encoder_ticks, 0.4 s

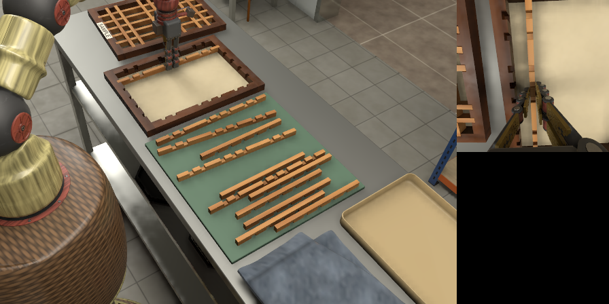R joints -22 61 20 51 2 49 -141, 727 309 32, -1 0 -100, -31 -95 0, 14. Torso joints 368. Base. Camera -195 -665 1056, 53 41 -74, 64 -77 3
1795,2739,2271,2631,2066,2600,443,14,368,0,0,2048

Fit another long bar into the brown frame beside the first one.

1796,2720,2271,2641,2067,2610,445,26,368,0,0,2048
